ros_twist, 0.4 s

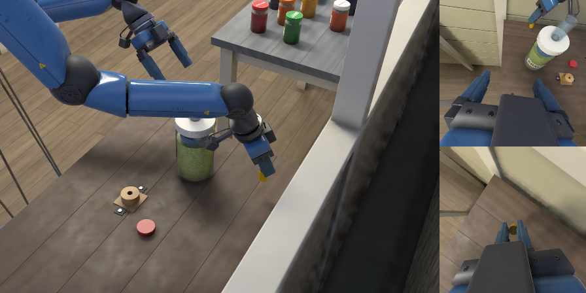R 652 -322 89, 39 0 -92, 2 -100 1, 20. L 502 -19 184, 43 -56 -71, -79 -61 0, 94. Base. Camera 272 -1118 916, 24 71 -66, 96 -29 3

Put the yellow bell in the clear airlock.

right_twist: {linear: {x: -0.098, y: 0.025, z: 0.214}, angular: {x: 0.00, y: 0.00, z: 0.00}}
right_gripper: {position: 0.019}
left_twist: {linear: {x: 0.000, y: 0.000, z: 0.000}, angular: {x: 0.00, y: 0.00, z: 0.00}}
left_gripper: {position: 0.094}
cmd_vel: {linear: {x: 0.000, y: 0.000}, angular: {z: 0.000}}
